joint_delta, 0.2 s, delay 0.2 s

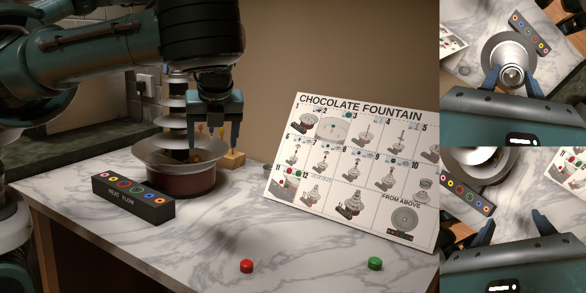R joints 120 64 -124 124 -81 53 -5, 413 -196 213, 21 36 -91, 86 -50 0, 78. L joints 112 21 -100 77 -55 91 -84, 477 59 327, -19 -17 -97, -66 75 0, 51. Torso joints 504. Base. Camera -63 -882 487, 55 77 -32, 81 -58 1

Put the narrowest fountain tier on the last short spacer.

R499499500499501500500500 L491503497507493491500497
